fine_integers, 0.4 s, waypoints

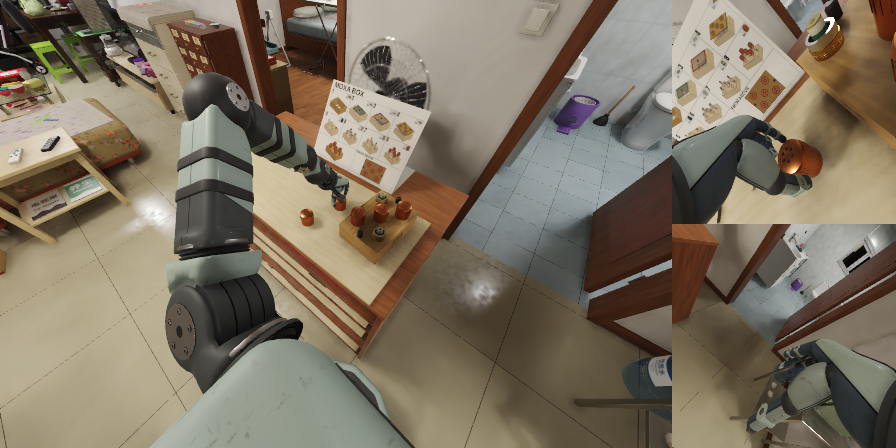R 346 -459 288, 1 -1 -100, 100 -4 1, 81, tips 13 -10 103, 18 89 104, 3 90 105, -11 90 102. L 525 419 51, 0 0 -100, -99 -12 0, 36, tips 13 -6 104, 12 -73 105, 6 -36 62, -8 -34 55. Base. Head 43 52. Camera 109 52 616, 45 42 -79, 68 -73 0
34551,-45917,28770,22618,21685,5,8060,1254,-1035,10329,1774,8899,10427,332,8962,10528,-1053,8990,10218,52479,41895,5064,-23546,20766,27,3572,1257,-617,10445,1232,-7286,10522,567,-3614,6203,-818,-3394,5535,0,0,0,7475,9063

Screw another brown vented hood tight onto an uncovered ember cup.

34500,-45955,28767,22616,21681,5,8060,1251,-1032,10330,1776,8897,10428,329,8961,10529,-1056,8988,10219,52459,41893,4861,-23527,20759,13,3603,1242,-630,10446,1235,-7291,10519,567,-3615,6214,-818,-3350,5475,14,-7,-10,7417,9082
